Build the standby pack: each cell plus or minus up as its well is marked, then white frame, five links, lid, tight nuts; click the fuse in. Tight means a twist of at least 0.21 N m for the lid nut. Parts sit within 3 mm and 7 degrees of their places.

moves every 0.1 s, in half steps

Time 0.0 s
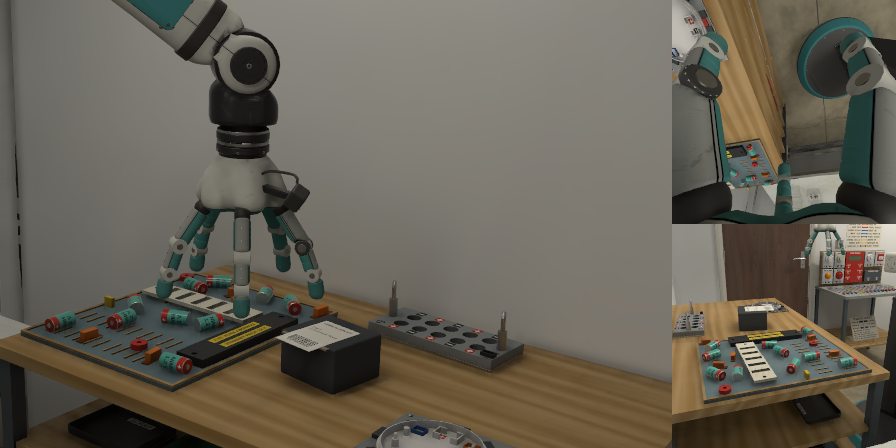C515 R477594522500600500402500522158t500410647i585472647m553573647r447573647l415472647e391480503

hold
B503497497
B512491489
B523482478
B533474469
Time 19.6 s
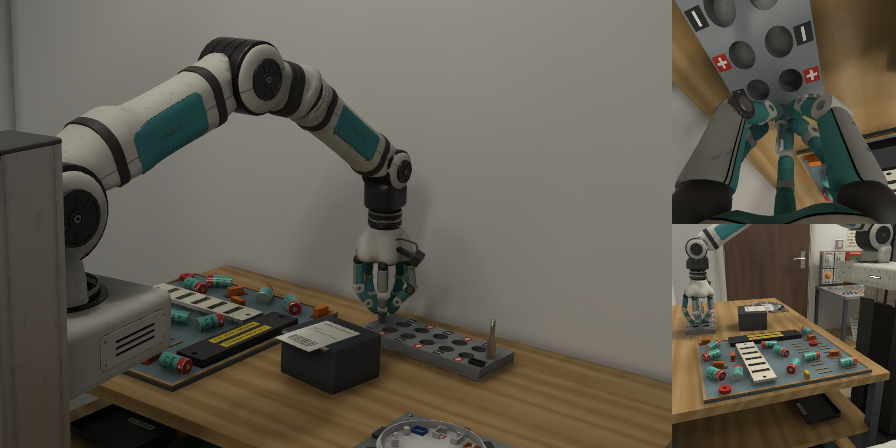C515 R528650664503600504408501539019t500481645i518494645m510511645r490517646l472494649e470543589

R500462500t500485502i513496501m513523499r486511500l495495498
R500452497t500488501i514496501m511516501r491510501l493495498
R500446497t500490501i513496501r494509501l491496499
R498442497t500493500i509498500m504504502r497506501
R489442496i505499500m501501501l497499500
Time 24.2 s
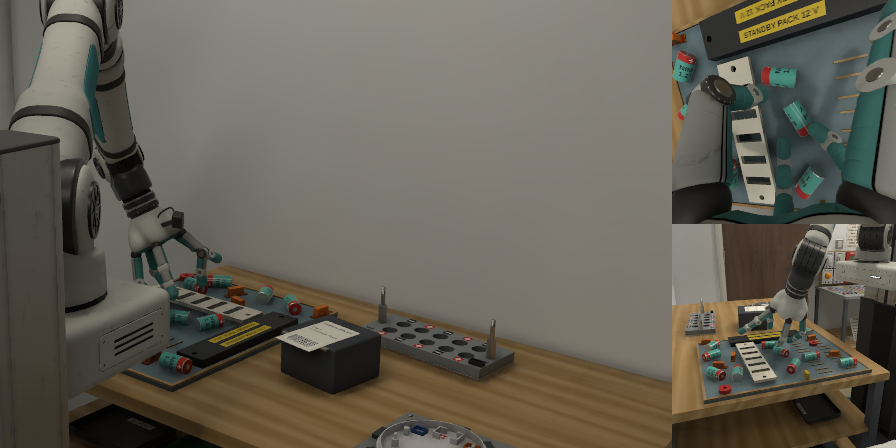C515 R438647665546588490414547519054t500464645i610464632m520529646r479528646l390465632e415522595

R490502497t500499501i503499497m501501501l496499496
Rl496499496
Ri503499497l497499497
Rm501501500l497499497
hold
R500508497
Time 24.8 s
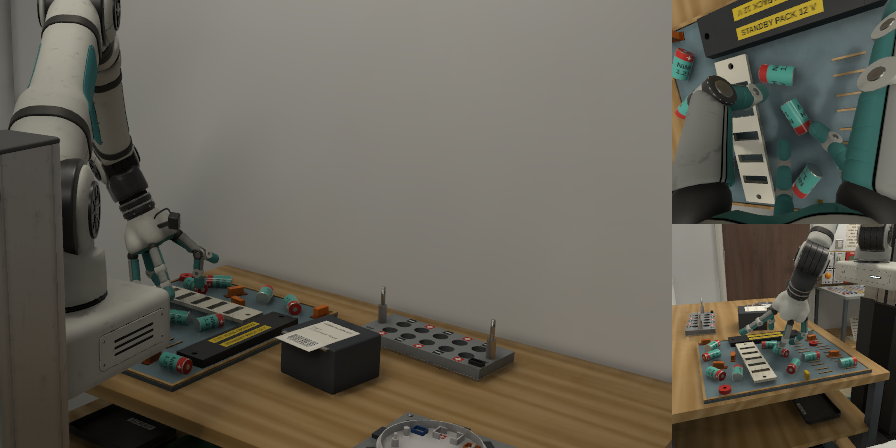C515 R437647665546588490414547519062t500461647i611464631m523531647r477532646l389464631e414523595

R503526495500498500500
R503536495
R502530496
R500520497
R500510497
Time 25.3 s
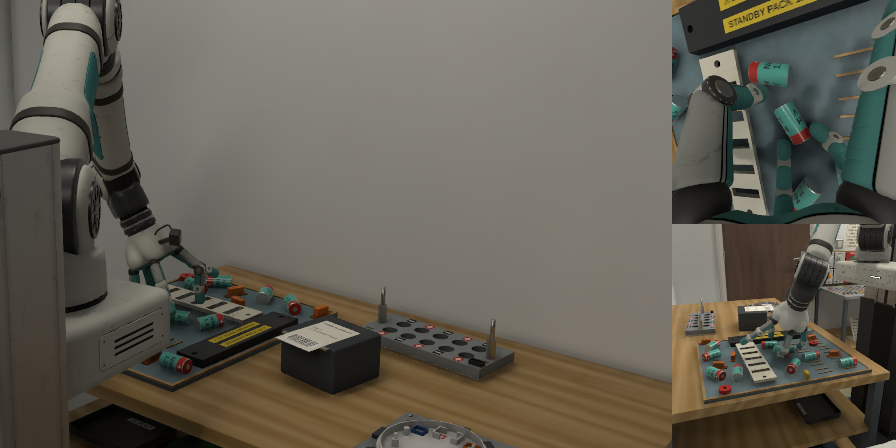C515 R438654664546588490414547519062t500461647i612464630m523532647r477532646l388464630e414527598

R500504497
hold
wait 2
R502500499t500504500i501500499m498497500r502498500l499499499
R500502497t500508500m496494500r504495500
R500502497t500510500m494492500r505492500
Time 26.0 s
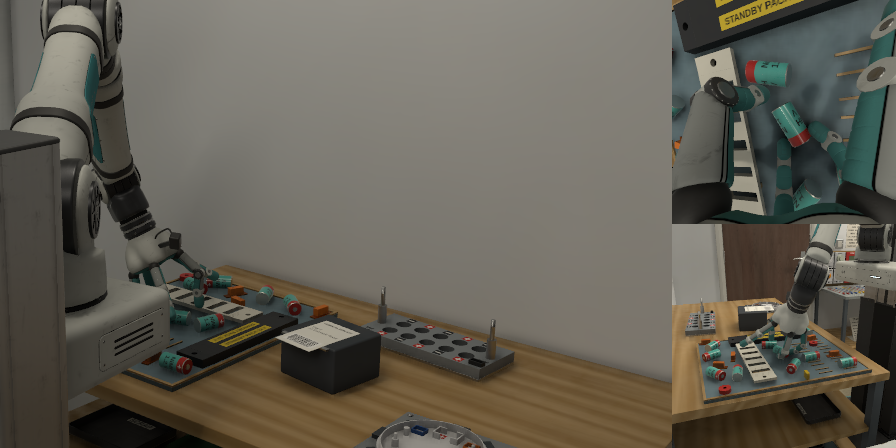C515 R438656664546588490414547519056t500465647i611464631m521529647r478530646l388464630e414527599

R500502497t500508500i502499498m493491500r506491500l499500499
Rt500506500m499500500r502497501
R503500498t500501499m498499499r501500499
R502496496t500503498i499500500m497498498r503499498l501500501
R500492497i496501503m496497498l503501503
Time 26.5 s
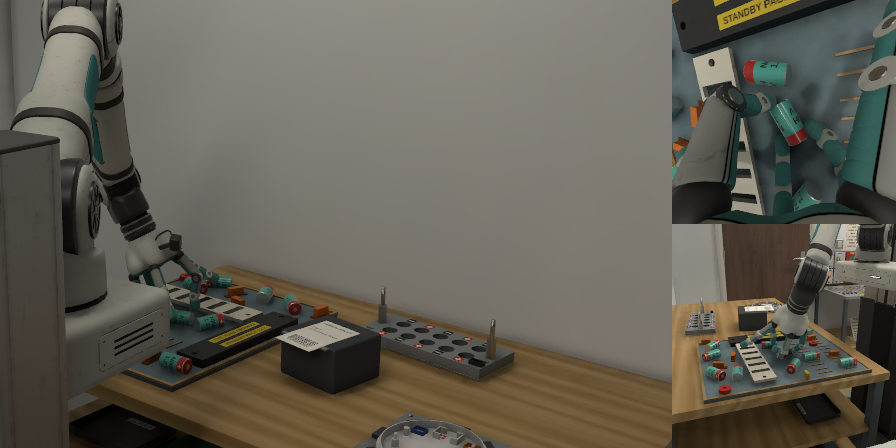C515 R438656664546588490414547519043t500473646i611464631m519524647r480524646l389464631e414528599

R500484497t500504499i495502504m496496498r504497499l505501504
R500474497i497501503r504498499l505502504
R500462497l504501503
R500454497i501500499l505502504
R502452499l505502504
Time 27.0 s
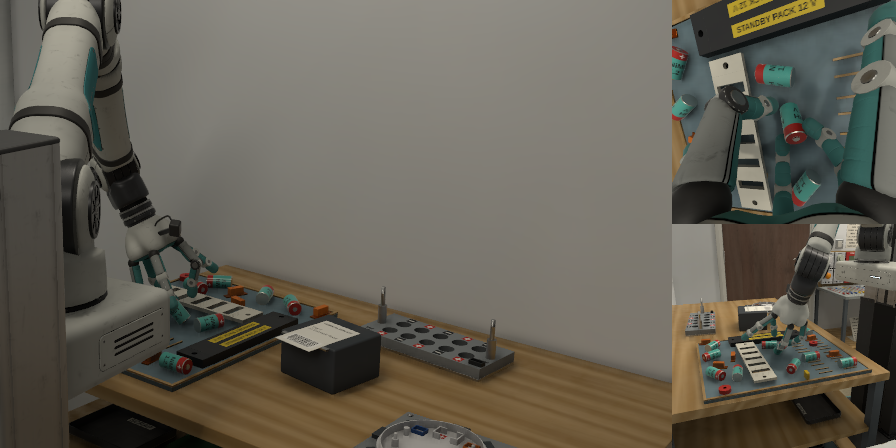C515 R438649664546588490414547519039t500477645i604466637m519522646r481523646l395466636e414523596

R502454499i499500501
R500462497i497501502
R500474497
R500486497i499501501
Ri498501501
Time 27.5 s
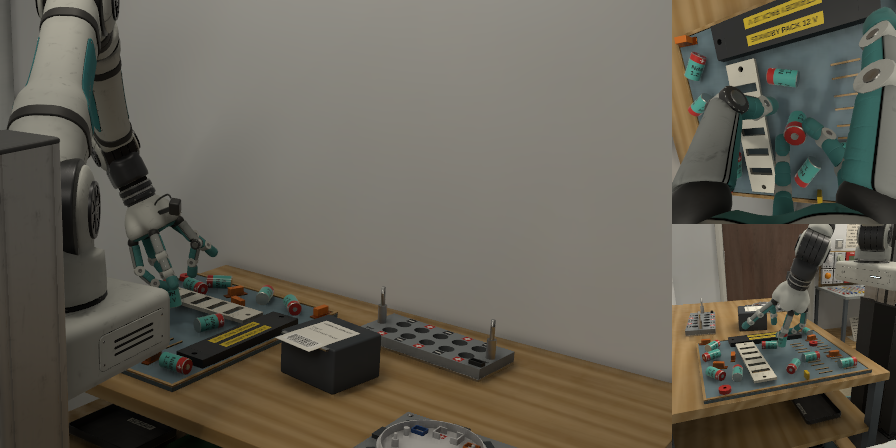C515 R438641664546588490414547518039t500477645i602467639m519522646r481523646l399468639e414519592

hold
Ri499500500
Ri498500501
Ri497501502
hold
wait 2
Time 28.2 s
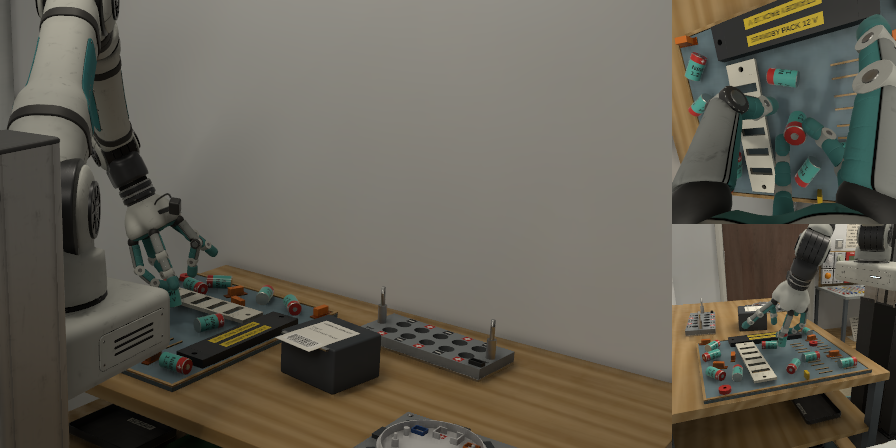C515 R438640664546588490414547519039t500477645i597469641m519522646r481523646l399468639e414519592

R526484482503506508500
R554474465510512515500t500501499i498500501m495498498r504497498l501500500
R581478448514516524500i497501501m495497498l502500501
R597488436515522532500t500501499i496501502r505497498l503501502
R605492432513524533500i496501502l505502503
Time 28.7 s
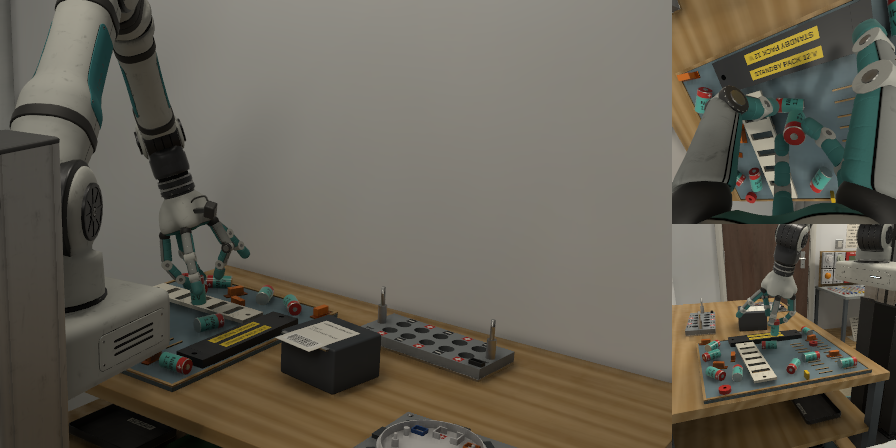C515 R453637654529595493410530533037t500478644i594469643m518520645r480522646l401468640e426509582

R607494436512524531500i496501502r505498499
R611496443510524528500
R615498455506524523500i497501501m495499499l504501502
R619500472501524514500
R619502490498522507500l504501502
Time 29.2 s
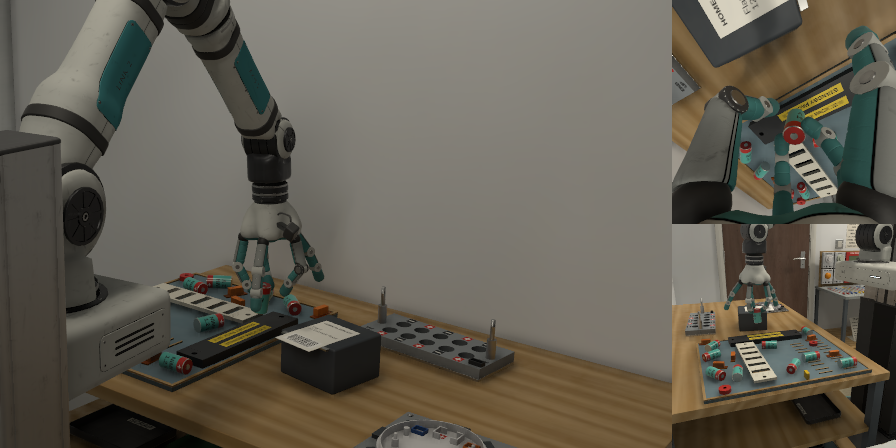C515 R484637641505600497416506555036t500478644i589471645m518520645r481522646l407470644e445508575

R620504507496520498500
R619506518493518491500l502501501
R617506522490518487500l502501501
R617506525491516489500
R617506525493516488500
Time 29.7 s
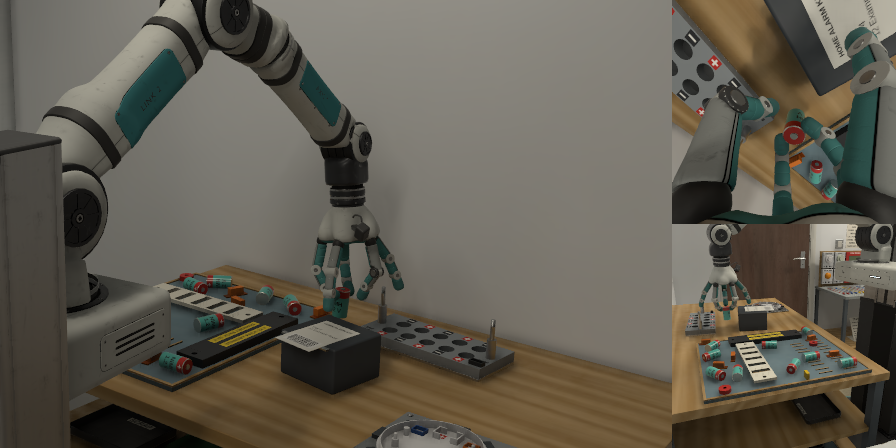C515 R516639646509599489428514568036t500478644i589471645m518520646r481522646l410471645e460523582

R615506523492516486500l501500500
R606504521493516488500
R597504520496514488500
R579510516497510490500
R554522511497508492500
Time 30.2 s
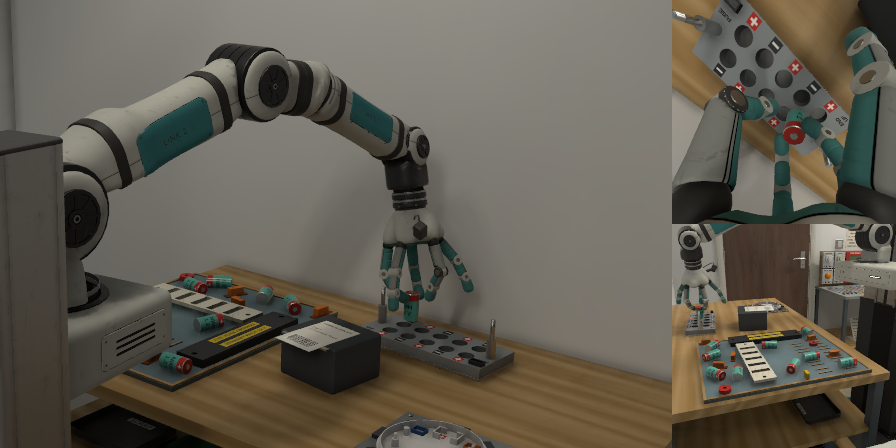C515 R545641652516597481439525576036t500478644i589471645m518520646r481522646l411471645e473548589

R531520506498504494500
hold
hold
hold
hold
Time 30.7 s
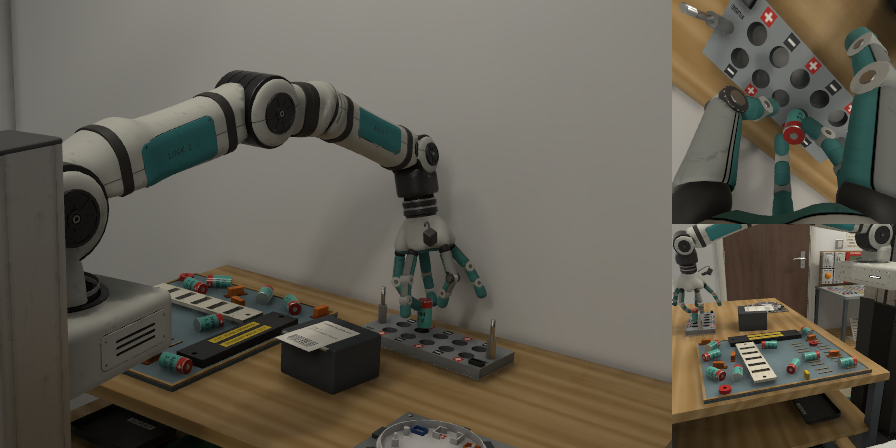C515 R549644653518596480441527576036t500478644i589471645m518520646r481522646l411471645e474554590

hold
R497498500
hold
hold
hold
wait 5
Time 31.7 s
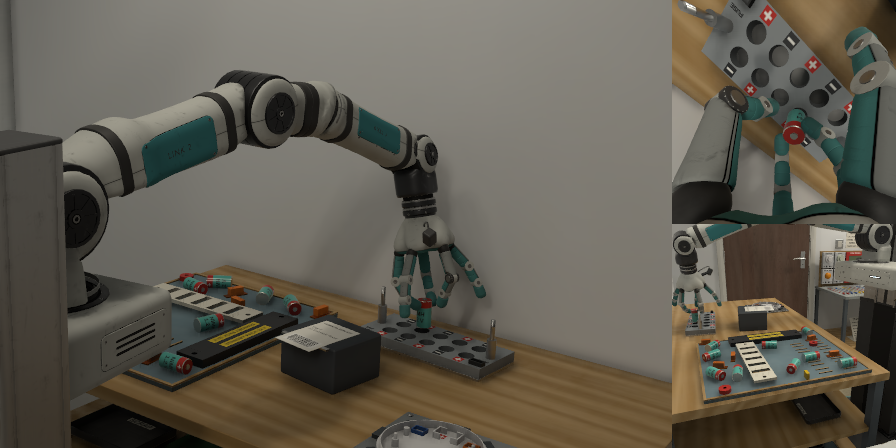C515 R549644653518596480441527576036t500478644i589471645m518520646r481522646l411471645e474554591

R499502496505500503500
R498506494509500505500
R498508494508502504500
R499506498
R498504501
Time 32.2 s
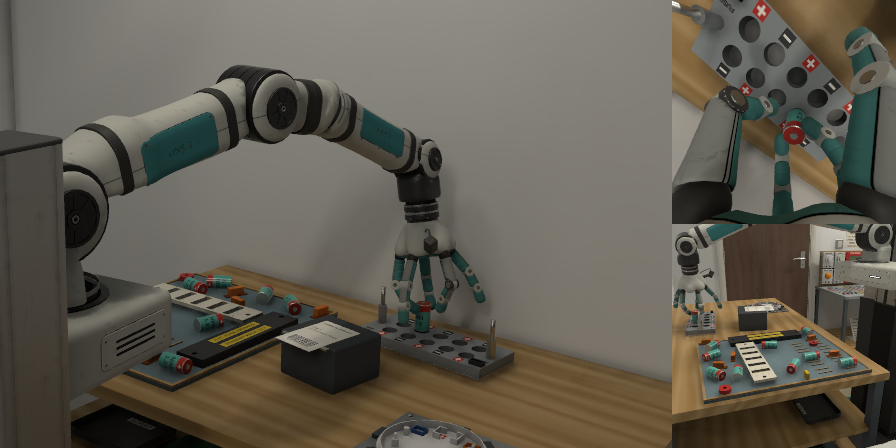C515 R548646653515598484441521578036t500478644i589471645m518520646r481522646l411471645e475553589

R498504501
R499508498
R499512496
R499514496
R499514498
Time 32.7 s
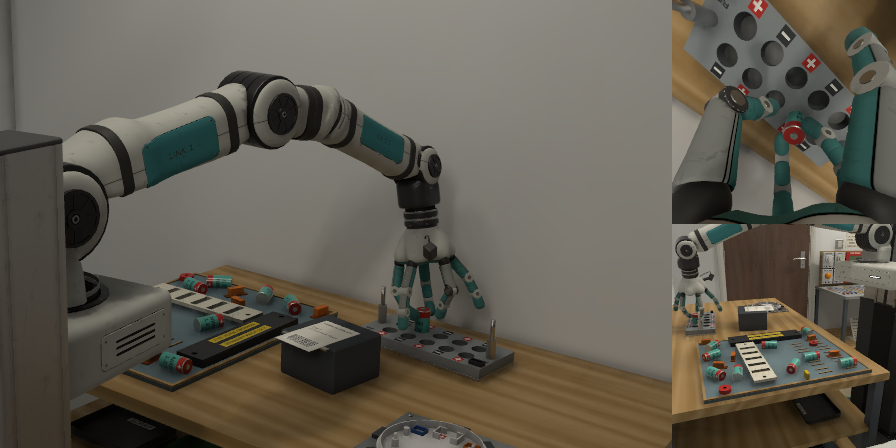C515 R548649653515598484441522578036t500478644i589471645m518520646r481522646l411471645e475555590

R499508498
hold
hold
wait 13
R499498498t500499501i502499499m496500499r504500499l497499499
R499500498t500492502i512496494m499505500r501504500l489496494
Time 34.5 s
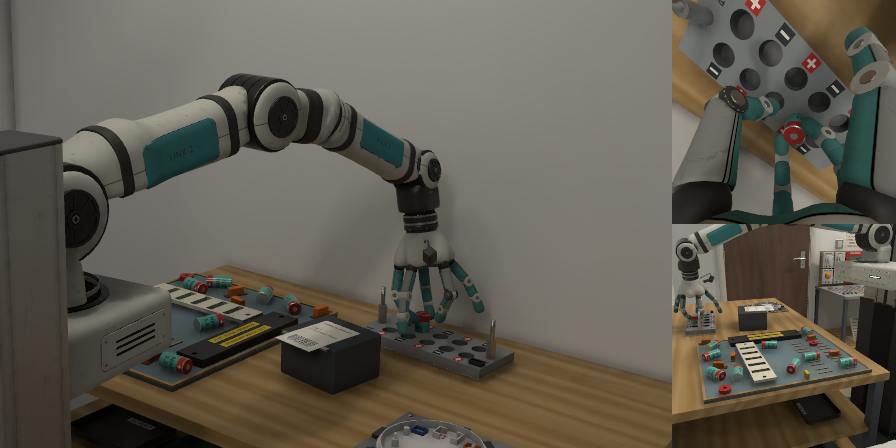C515 R548651653515598484441522578036t500478644i589471645m518520646r481522646l411471645e475556590

Rt500486503i515495491m503510501r498508501l480493487
R499496498t500485502i518495489m504511501r497509501l482494488
Ri514496489m504510501r497509501l486496490
R499490498r498505500l493498494
R498462497500498500500i505498495m501502500r499502500
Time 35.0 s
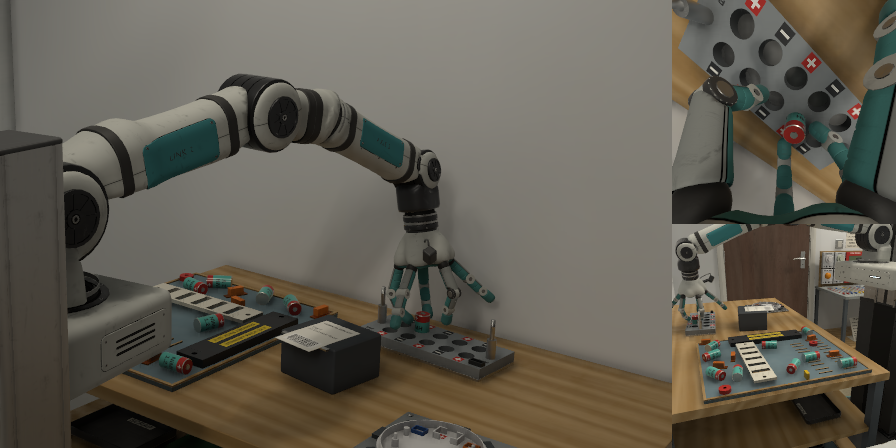C515 R548650653515598484441522578062t500462647i610464631m523532647r477532647l389464631e475555590

R489436496501494502500l498499498
R455438492501482507500m500499500r500499500l497499497
R422454488500470510500
R402468486503462513500l499500498
R391480484504456515500
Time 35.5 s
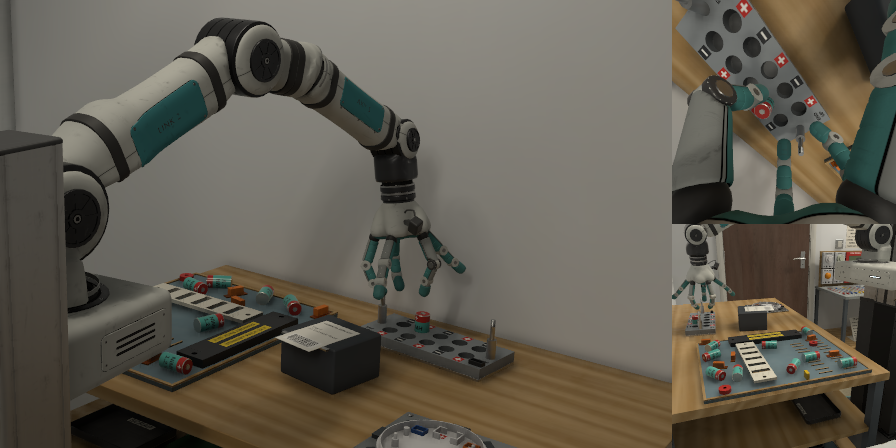C515 R534637651512599489425516564062t500461647i612463629m523532647r477532647l388464630e468534586

R388488484504454515500l498499498
R388490484506454513500l498499498
R389492486506454511500
R387492490508452507500l498499498
R385496497511450501500l497499497
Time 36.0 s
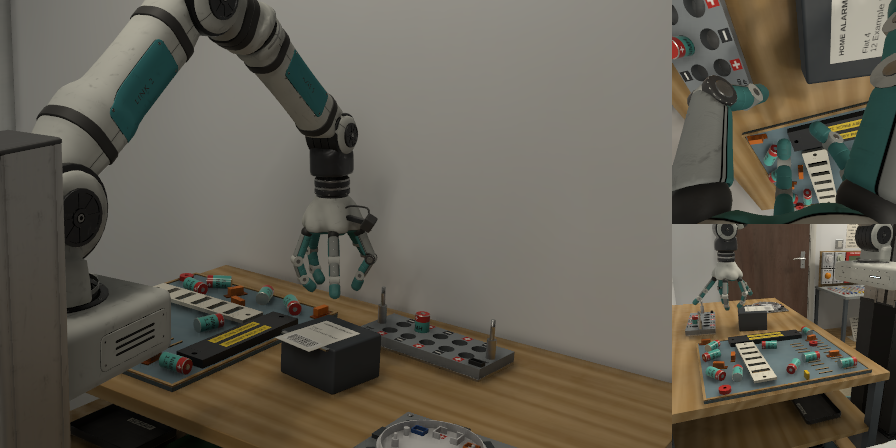C515 R502635648505600498403506525062t500461647i612463629m523532647r477531647l389464631e453515579

R387498503512448493500
R389502514512444483500l499500498
R391504523511442476500
R397506525510446471500l498500498
R407508525509452470500l498499498
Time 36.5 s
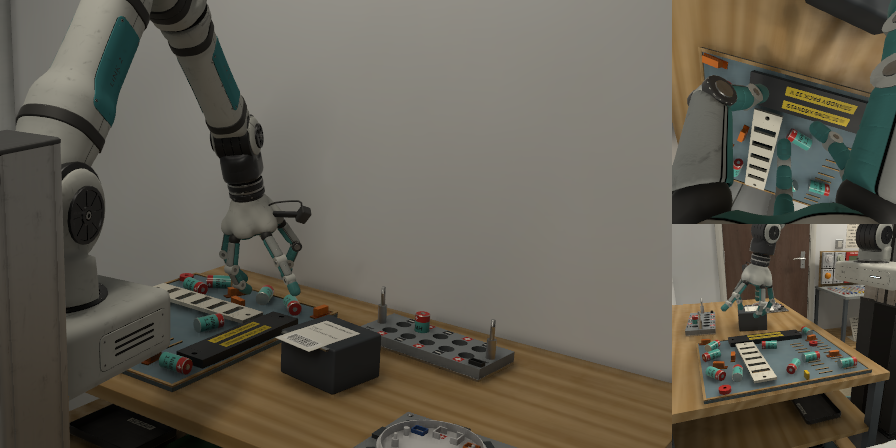C515 R473636653520597514406523475062t500461647i612463629m523532647r477531647l391464632e436505574

R415512524508456471500l498499498
R423520522505460471500l497499497
R429524520503464472500l496499496
R450534514502474480500
R478544505
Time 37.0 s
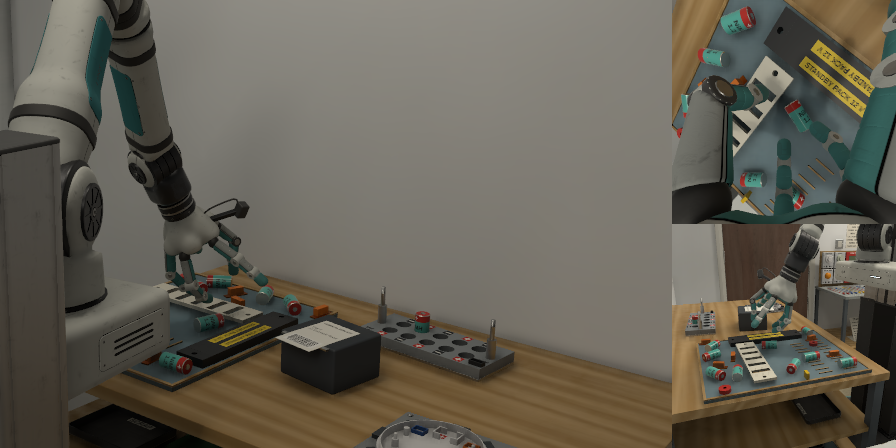C515 R453642660537589528429546446062t500461647i612463629m523531647r477531647l390464632e424507579

R496536498502498499500
hold
hold
hold
hold
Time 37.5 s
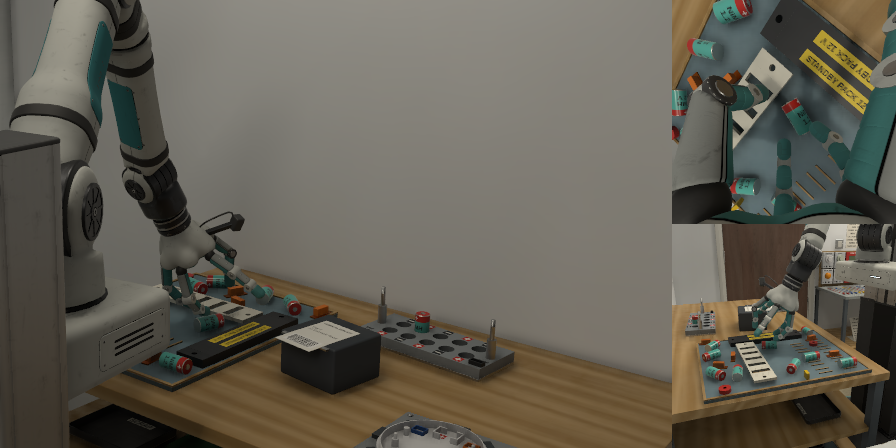C515 R452647660537588529430547446062t500461647i612463629m523531647r477531647l390464632e424509582

hold
R505498496
R505498496
hold
hold
R500518497
